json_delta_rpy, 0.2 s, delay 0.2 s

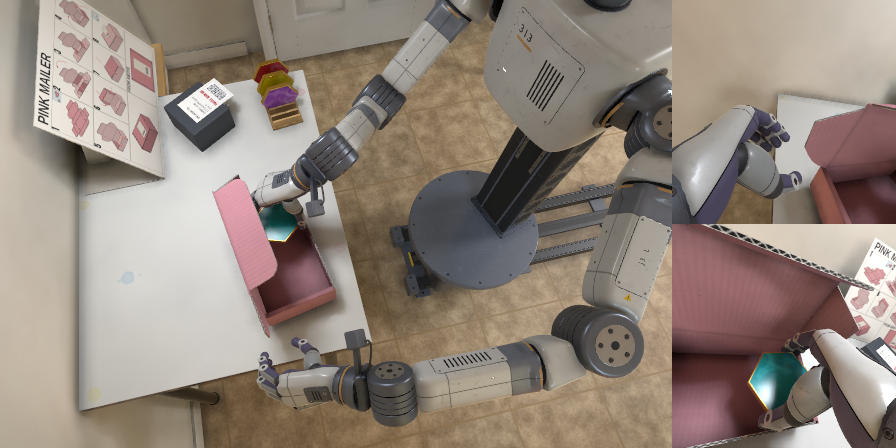R 652 -54 908, 15 15 -98, 83 -56 5, 87, tips 15 -3 124, 24 97 125, 6 100 125, -10 42 56, -22 42 51. L 758 188 937, 10 -75 -66, -99 -3 -12, 43, tips 15 -18 124, 21 -76 125, 4 -75 125, -13 -76 121, -28 -78 109. Camera 717 344 1761, -18 -36 -92, -87 49 -2

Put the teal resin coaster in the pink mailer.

{"right": {"position": {"x": 3.2, "y": 3.7, "z": -0.1}, "rotation": {"roll": 0.7, "pitch": -0.1, "yaw": 0.0}, "grip": 0.75}, "left": {"position": {"x": 0.0, "y": -0.1, "z": 0.0}}}
